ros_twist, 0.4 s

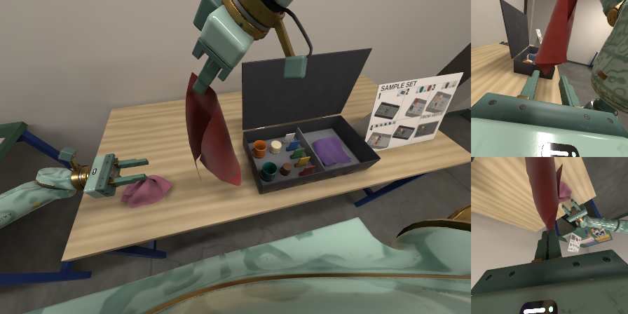R 389 -23 452, 31 51 -80, -85 52 0, 2. L 405 186 219, -3 -100 -3, -100 3 0, 40. Base. Head -14 55. Camera 122 -17 605, 56 -14 -82, -24 -97 0

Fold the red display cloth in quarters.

right_twist: {linear: {x: 0.000, y: 0.000, z: 0.000}, angular: {x: 0.00, y: 0.00, z: 0.00}}
right_gripper: {position: 0.000}
left_twist: {linear: {x: 0.000, y: 0.000, z: 0.000}, angular: {x: 0.00, y: 0.00, z: 0.00}}
left_gripper: {position: 0.040}
cmd_vel: {linear: {x: 0.000, y: 0.000}, angular: {z: 0.000}}
head: {pan: 0.00, tilt: 0.00}
